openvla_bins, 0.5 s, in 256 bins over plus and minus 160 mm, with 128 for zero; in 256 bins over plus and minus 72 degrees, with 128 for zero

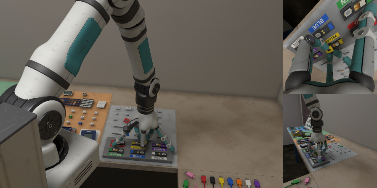R 7 183 1219, -5 85 53, 7 -52 85, 19, tips 0 -18 133, 106 -34 136, 11 14 133, -11 14 133, -108 -36 133. Base. Camera 822, 4 -85 -53

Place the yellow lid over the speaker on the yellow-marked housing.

126 129 128 128 117 121 26 128 128 128 128 128 128 128 128 128 128 128 128 128 128 128 128 128 128
